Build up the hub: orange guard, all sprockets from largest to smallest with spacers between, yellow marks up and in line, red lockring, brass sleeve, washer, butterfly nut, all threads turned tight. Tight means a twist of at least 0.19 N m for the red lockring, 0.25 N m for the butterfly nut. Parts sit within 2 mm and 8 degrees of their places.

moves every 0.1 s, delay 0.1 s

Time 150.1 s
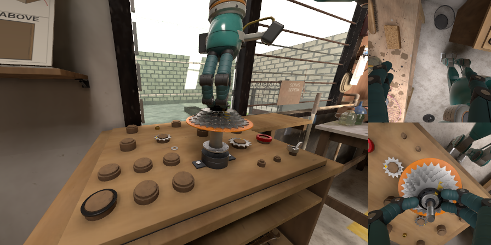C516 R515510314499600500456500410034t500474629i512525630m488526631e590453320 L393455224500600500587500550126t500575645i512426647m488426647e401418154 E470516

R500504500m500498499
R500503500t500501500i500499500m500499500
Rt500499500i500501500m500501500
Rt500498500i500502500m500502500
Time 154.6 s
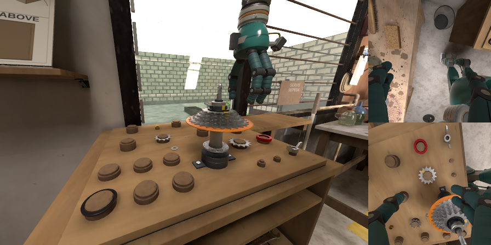C516 R535508332500600498520498402082t500447646i512545647m488546647e605449307 L393456224500600500587500550126t500575645i512426647m488426647e400418154 E470516

R501545500500473499500t500505500i500499500m500500499e495508507
R500534499500480500500t500500499i500497500m500496500
R499519500500488500500t500500499i500499500m500498500
R500508499500495500500t500503500
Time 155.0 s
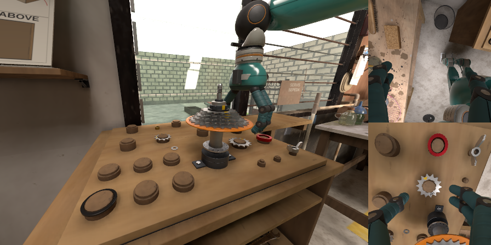C516 R536525333502600498556497417072t500454646i512542647m488543647e604452309 L393455224500600500587500550126t500575645i512426647m488426647e400418154 E470516

R500502500t500501500i500499500
Rt500505500i500496500m500496500
Rt500503500i500499500m500499500
R500503500t500504500i500498500m500498500
R500509500t500501500i500502500m500502500
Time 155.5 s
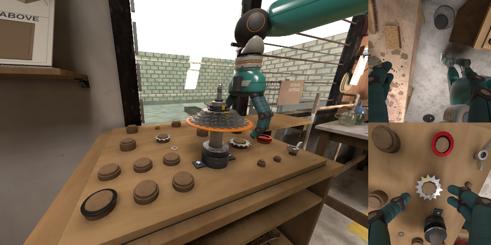C516 R536528333502600498559497419065t500458645i512539647m488539647e604453310 L393455224500600500587500550126t500575645i512426647m488426647e401418154 E470516

R501514500
R501515500t500499500
R500514500
R500512500
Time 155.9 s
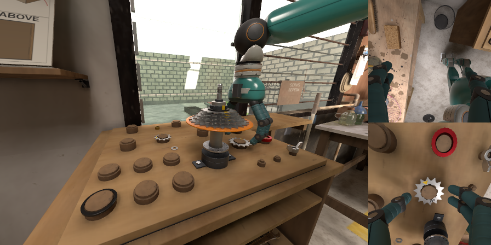C516 R537533333502600498559497419065t500459645i512541647m488541647e603454311 L393455224500600500587500550126t500575645i512426647m488426647e401418154 E470516

R500509500
hold
hold
hold
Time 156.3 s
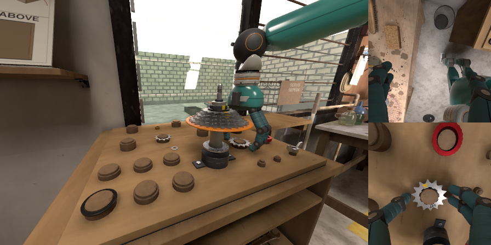C516 R536536333502600498559497419066t500458645i512541647m488541647e603456311 L393455224500600500587500550126t500575645i512426647m488426647e401418154 E470516

hold
Rt500504500i500496500m500496500
Rt500505500i500495500m500495500
Rt500505500i500495500m500495500
Rt500505500i500495500m500495500
Rt500501500i500499500m500499500
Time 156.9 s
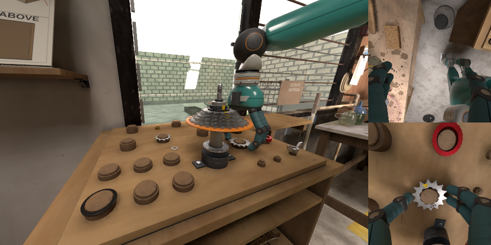C516 R536536333502600498559497419058t500462645i512537647m488537647e603456311 L393455224500600500587500550126t500575645i512426647m488426647e401418154 E470516

Rt500504499i500497499m500497499
hold
hold
Ri500497500m500497500
R500499500
R500498500
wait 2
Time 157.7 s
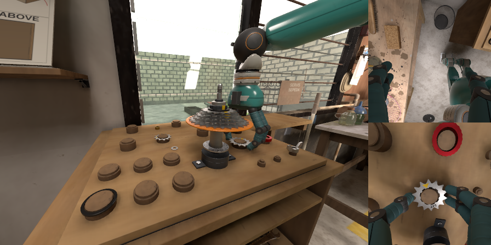C516 R536536333502600498559497419055t500464645i512535646m488535647e603456311 L393455224500600500587500550126t500575645i512426647m488426647e401418154 E470516

hold
R500493500
R500486500500501500500
R500480500499507500500
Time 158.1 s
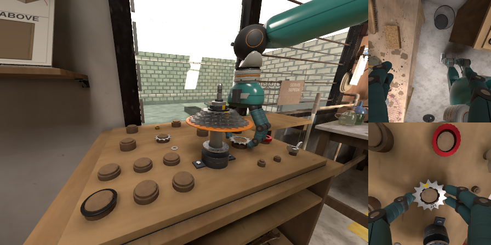C516 R536534333502600498559498419054t500464645i512535647m488535647e603455311 L393455224500600500587500550126t500575645i512426647m488426647e401418154 E470516

R500476500499516499500
R499464501499527499500
R500452501498535499500
R500444501498541499500
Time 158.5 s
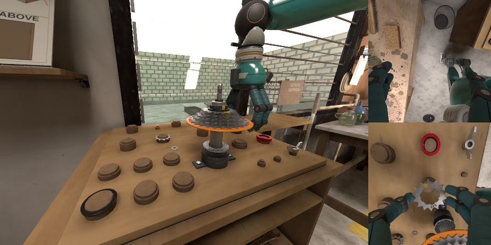C516 R536521333502600496533496406054t500464645i512535647m488535647e604452309 L393455224500600500587500550126t500575645i512426647m488426647e401418154 E470516

R499442500498544498500
R499449500498540498500
R497459498498535498500
R489474491497531498500
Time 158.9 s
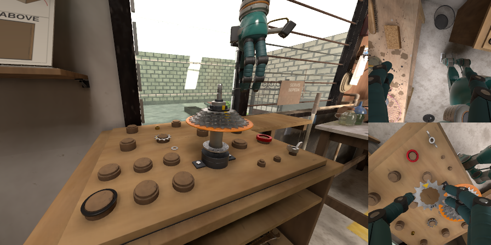C516 R536498332501600493473494404054t500464645i512535647m488535647e604448308 L393455224500600500587500550126t500575645i512426647m488426647e401418154 E470516

R480487483497529497500e486498512
R469496473498533497500e480498516
R461499467498538496500e476498519
R463502468497538496500e474499519
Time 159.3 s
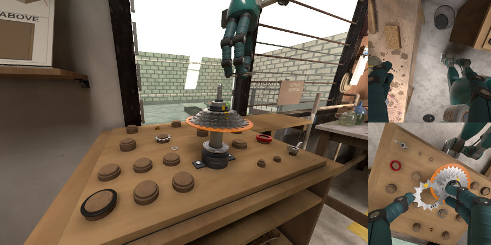C516 R526492323500600490432493427054t500464645i512535647m488535647e599447312 L393455224500600500587500550126t500575645i512426647m488426647e401418154 E470516

R470505474498534497500e476502516
R482515484498530498500e487504509
R492525492498528497500
R497526498498523498500
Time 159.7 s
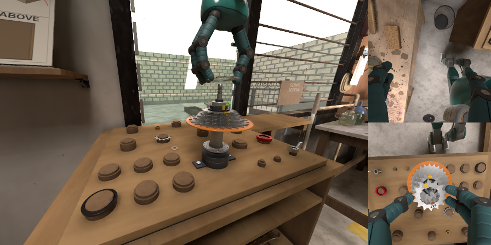C516 R515497314500599487405496469054t500464645i512535647m488535647e589448319 L393455224500600500587500550126t500575645i512426647m488426647e401418154 E470516

R499522499498517498500
R500512500499509499500
R500504500500503500500
hold
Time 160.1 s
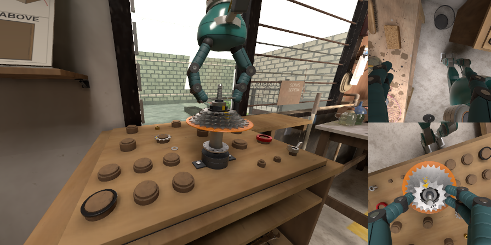C516 R515504314500599485401498489054t500464645i512535647m488535647e589450320 L393456224500600500587500550126t500575645i512426647m488426647e401418154 E470516

hold
R500501500
R500504501
R500505501
R500504500
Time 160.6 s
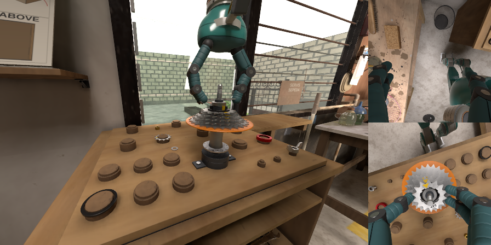C516 R515505314500599485401498489054t500464645i512535647m488535647e589450320 L393456224500600500587500550126t500575645i512426647m488426647e401418154 E470516

R500503500
R500503500
hold
R500501499
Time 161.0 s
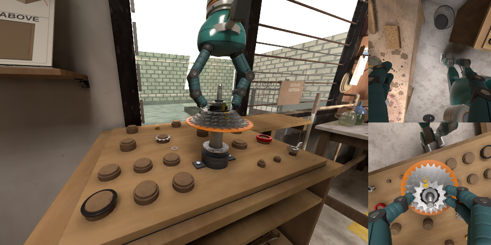C516 R515507314500599485401498489054t500464645i512535647m488535647e589451320 L393456224500600500587500550126t500575645i512426647m488426647e401418154 E470516

R500500498
R500501498503500501500
R500501499506500501500
R500501499507500501500
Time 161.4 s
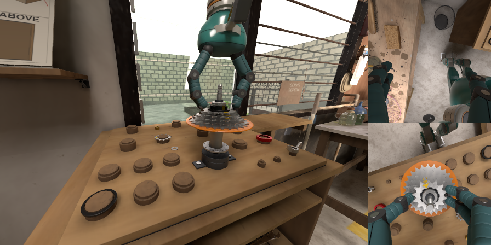C516 R515507313499599487401498489054t500464645i512535647m488535647e589451320 L393456224500600500587500550126t500575645i512426647m488426647e401418154 E470516

R500501499507500501500
R500502499506500501500
R500502500504500500500
R500501500502500500500
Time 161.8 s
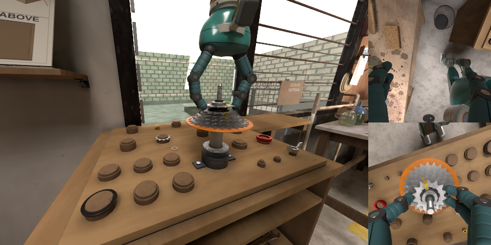C516 R515508313498600497401497489054t500464645i512535647m488535647e590450319 L393456224500600500587500550126t500575645i512426647m488426647e401418154 E470516

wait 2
Rt500502500i500499500m500499500
Rt500501500i500499500m500499500
Rt500498500i500502500m500502500
Rt500497500i500503500m500503500
Rt500496500i500504500m500504500
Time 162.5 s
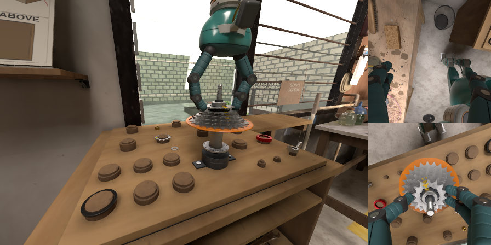C516 R515508313498600499401498489056t500463645i512536647m488536647e590450319 L393456224500600500587500550126t500575645i512426647m488426647e401418154 E470516

Rt500496500i500504500m500504500
hold
Ri500502500m500502500
R500497500
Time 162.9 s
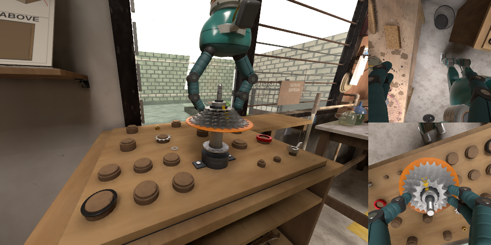C516 R515508313498600499401498489065t500458645i512540647m488540647e590450319 L393456224500600500587500550126t500575645i512426647m488426647e401418154 E470516

R500493500
R500489500
R501488500
R500491500
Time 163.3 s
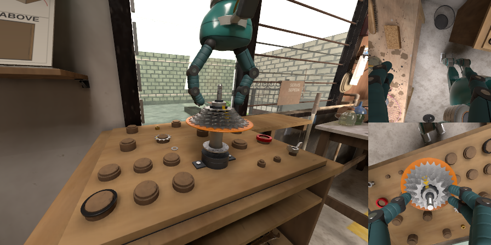C516 R515506313498600499401498489066t500458645i512541647m488541647e590449319 L393456224500600500587500550126t500575645i512426647m488426647e401418154 E470516

R500496500
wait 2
Rt500498501i500502500m500502500
Rt500490503i500510502m500510502
Rt500482503i500522502m500517502
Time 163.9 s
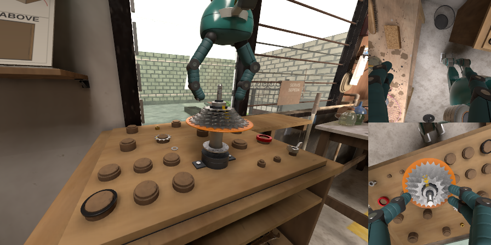C516 R515503313498600499401498489067t500458645i512541647m488541647e590449319 L393456224500600500587500550126t500575645i512426647m488426647e400418154 E470516

Rt500474500i500524501m500526500
Rt500479498i500522498
Rt500488498m500515498
Rt500493498i500507498
